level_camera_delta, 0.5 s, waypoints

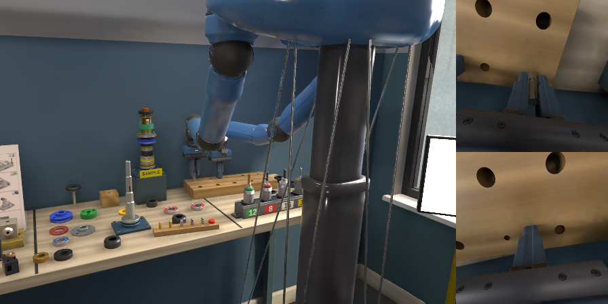R -30 494 1576, 0 100 1, -92 0 -40, 0. L -140 468 1528, 0 100 0, -92 0 -39, 17. Base. Camera 548, 0 24 97, 100 -2 0

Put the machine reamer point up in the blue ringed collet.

R501517500499500500501 L499498502500500500483 B500501500
